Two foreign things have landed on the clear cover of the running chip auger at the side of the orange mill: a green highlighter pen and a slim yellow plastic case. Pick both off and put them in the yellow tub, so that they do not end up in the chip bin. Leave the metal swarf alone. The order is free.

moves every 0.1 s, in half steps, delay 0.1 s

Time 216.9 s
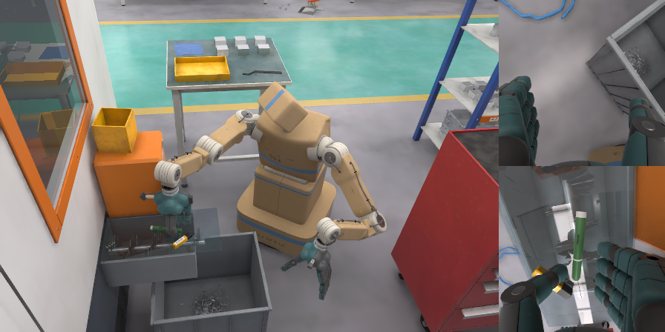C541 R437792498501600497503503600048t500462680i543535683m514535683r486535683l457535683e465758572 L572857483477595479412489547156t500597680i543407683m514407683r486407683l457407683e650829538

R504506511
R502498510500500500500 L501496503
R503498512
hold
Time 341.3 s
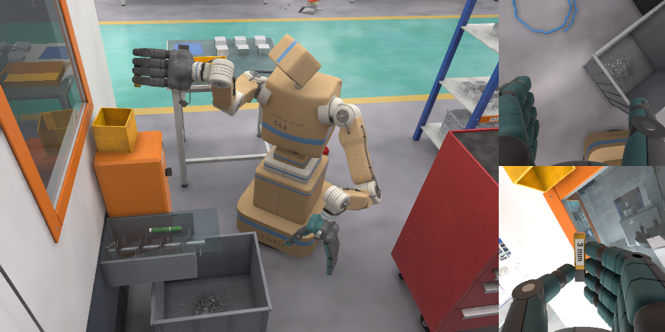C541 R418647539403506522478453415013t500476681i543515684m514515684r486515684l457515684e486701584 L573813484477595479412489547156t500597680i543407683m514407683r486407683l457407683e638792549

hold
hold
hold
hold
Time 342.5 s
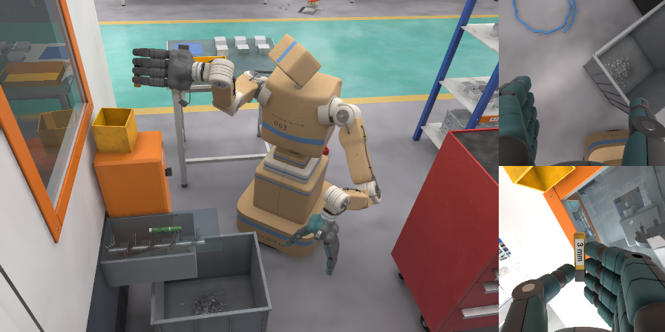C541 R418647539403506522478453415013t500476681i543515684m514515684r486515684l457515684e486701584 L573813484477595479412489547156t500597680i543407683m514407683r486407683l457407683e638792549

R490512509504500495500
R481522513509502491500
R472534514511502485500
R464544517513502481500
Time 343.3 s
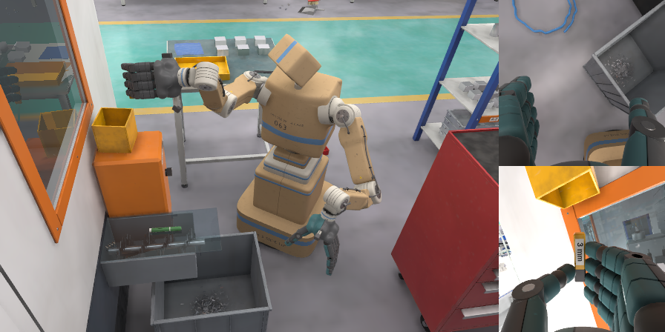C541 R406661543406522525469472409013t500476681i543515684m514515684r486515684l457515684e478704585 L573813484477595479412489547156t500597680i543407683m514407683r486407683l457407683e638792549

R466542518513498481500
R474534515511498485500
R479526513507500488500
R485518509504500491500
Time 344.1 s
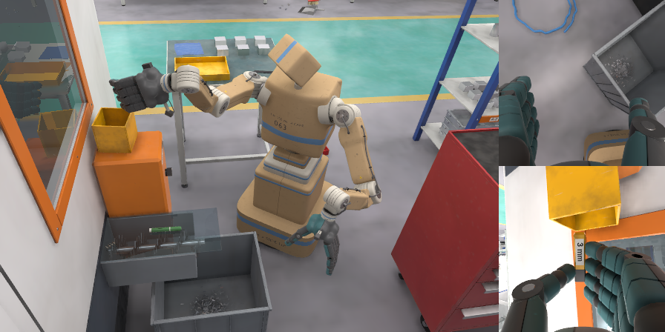C541 R396674546411536527467491406013t500476681i543515684m514515684r486515684l457515684e472706587 L573813484477595479412489547156t500597680i543407683m514407683r486407683l457407683e638792549

hold
hold
hold
R500498509
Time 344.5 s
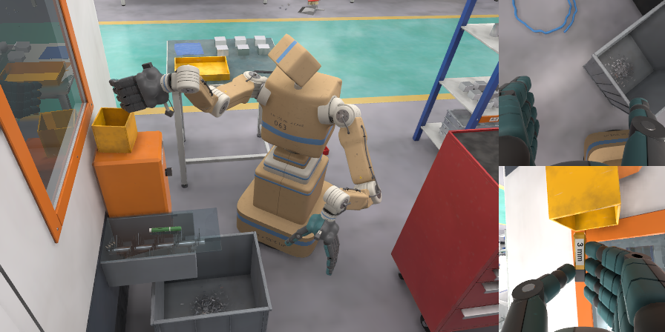C541 R396674546411536527467491406013t500476681i543515684m514515684r486515684l457515684e472706588 L573813484477595479412489547156t500597680i543407683m514407683r486407683l457407683e638792549

hold
hold
R499500506
hold
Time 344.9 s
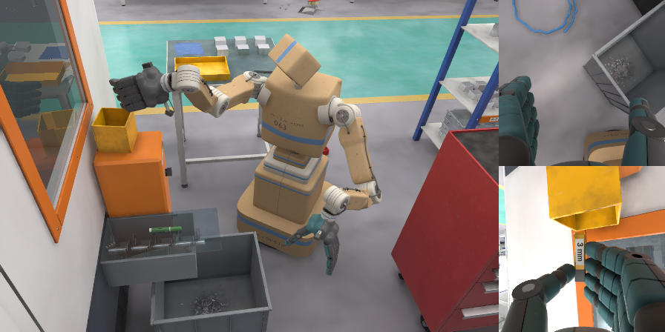C541 R396674546411536527467490406013t500476681i543515684m514515684r486515684l457515684e471706587 L573813484477595479412489547156t500597680i543407683m514407683r486407683l457407683e638792549

hold
hold
hold
hold
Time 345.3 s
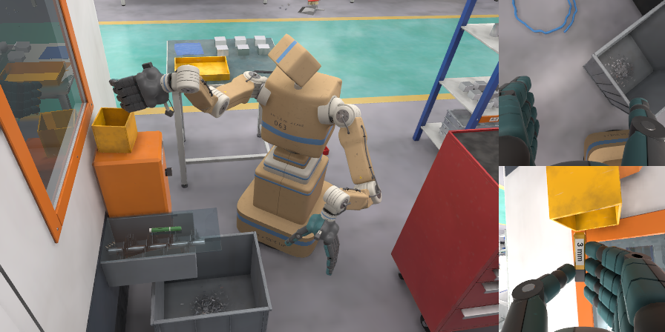C541 R396674546411536527467490406013t500476681i543515684m514515684r486515684l457515684e471706587 L573813484477595479412489547156t500597680i543407683m514407683r486407683l457407683e638792549

hold
hold
hold
hold
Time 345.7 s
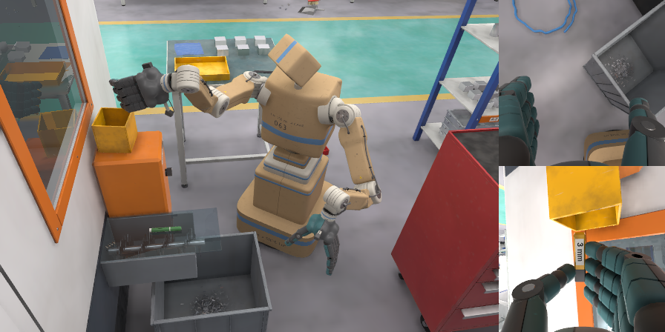C541 R396674546411536527467491406013t500476681i543515684m514515684r486515684l457515684e471706587 L573813484477595479412489547156t500597680i543407683m514407683r486407683l457407683e638792549

hold
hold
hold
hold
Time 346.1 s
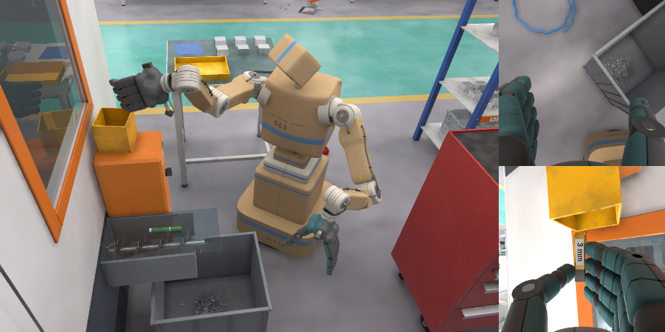C541 R396674546411536527467491406013t500476681i543515684m514515684r486515684l457515684e471706587 L573813484477595479412489547156t500597680i543407683m514407683r486407683l457407683e638792549

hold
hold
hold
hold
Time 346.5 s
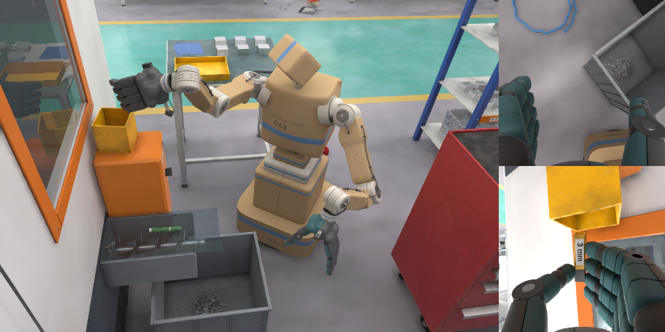C541 R396674546411536527467491406013t500476681i543515684m514515684r486515684l457515684e471706587 L573813484477595479412489547156t500597680i543407683m514407683r486407683l457407683e638792549

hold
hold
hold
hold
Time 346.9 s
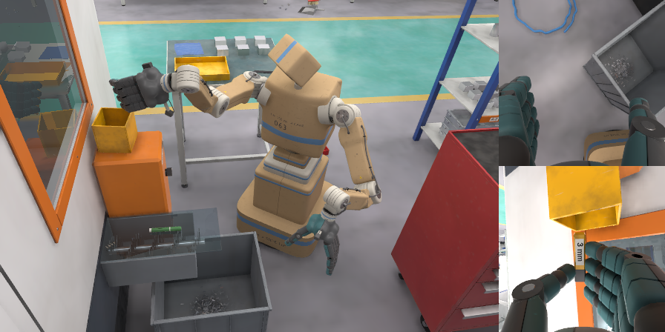C541 R396674546411536527467491406013t500476681i543515684m514515684r486515684l457515684e471706587 L573813484477595479412489547156t500597680i543407683m514407683r486407683l457407683e638792549

R495502507
R485510509499502497500
R473520512496504494500
R466526513497504492500
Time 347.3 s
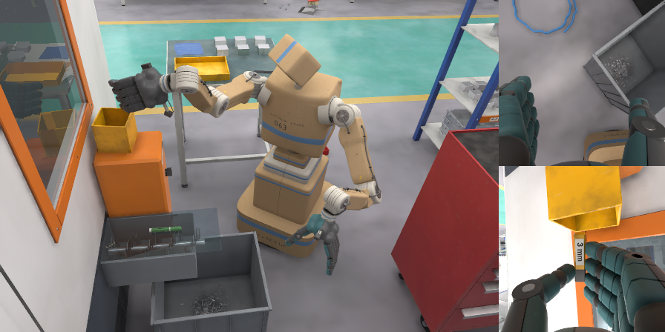C541 R394676546412537528466490406013t500476681i543515684m514515684r486515684l457515684e470705588 L573813484477595479412489547156t500597680i543407683m514407683r486407683l457407683e638792549

R465536515495502491500
R469542517495502491500
R473542517495502491500
R481538513497502492500
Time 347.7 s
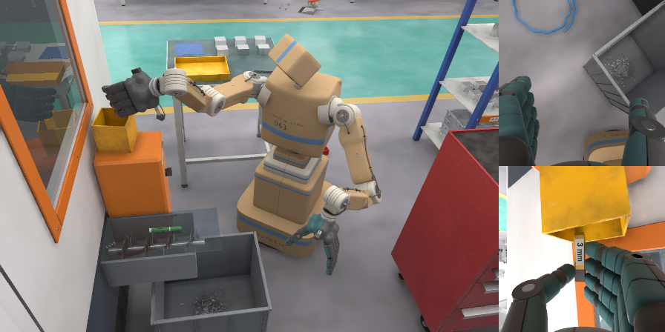C541 R386685548415544529463490408013t500476681i543515684m514515684r486515684l457515684e465708590 L573813484477595479412489547156t500597680i543407683m514407683r486407683l457407683e638792549

R487530514496502494500
R491524511498502495500
R493516510
R497510507499500497500t500506498i500496499m500496499r500496499l500497499
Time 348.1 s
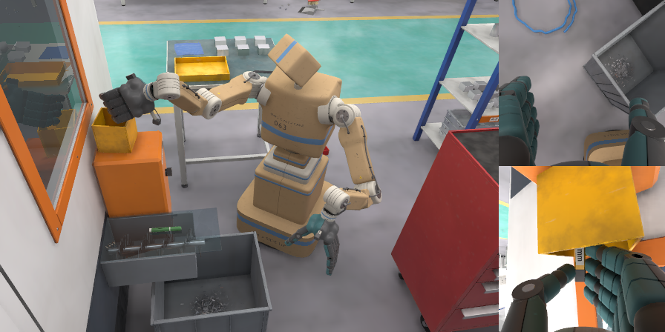C541 R383692550417548529461490408013t500476681i543515684m514515684r486515684l457515684e463711591 L573813484477595479412489547156t500597680i543407683m514407683r486407683l457407683e638792549

Rt500502500i500499500m500499500r500499500l500499500
Rt500499500i500501500m500501500r500501500l500501500
Rt500499500i500501500m500501500r500501500l500501500
R501498507t500498500i500502500m500502500r500502500l500502500
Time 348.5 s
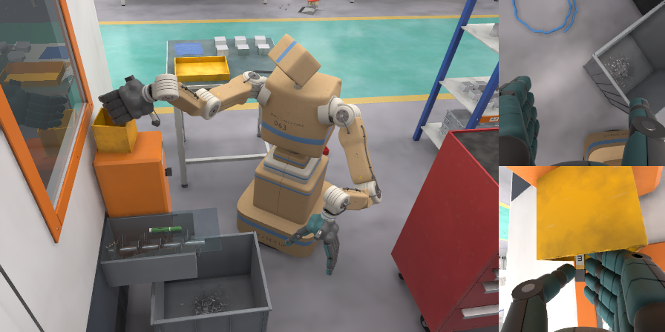C541 R383693550418549529461490408016t500475681i543516684m514516684r486516684l457516684e462711591 L573813484477595479412489547156t500597680i543407683m514407683r486407683l457407683e638792549

Rt500498500i500503500m500503500r500503500l500503500
Rt500495500i500507500m500507500r500507500l500507500
Rt500496500r500507500
Rt500499500
